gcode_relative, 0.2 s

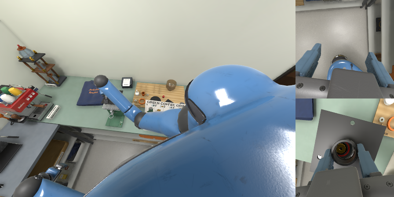R 618 -106 1072, 28 -11 -95, -33 -94 1, 51. L 376 387 971, 29 18 -94, 50 -86 -1, 94. Base. Head -38 55. Camera 87 -44 1682, 45 -35 -82, -62 -79 0

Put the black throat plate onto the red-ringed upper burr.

T1 G91 G1 X0.1 Y8.3 Z-8.4 A0.2 B-1.7 C-0.2 S38.9
